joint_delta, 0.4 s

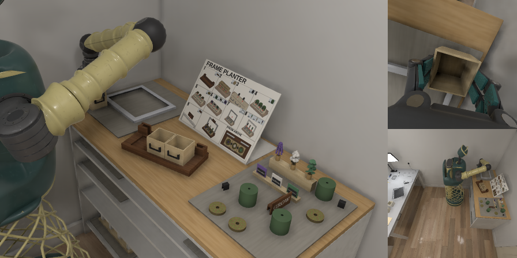R joints 109 -11 71 92 -71 -68 -87, 533 364 78, -1 0 -100, -5 100 0, 81. Torso joints 628. Base. Camera -157 -1192 915, 55 65 -53, 78 -62 4

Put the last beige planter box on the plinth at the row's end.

R507502504502506496499490 B500500500
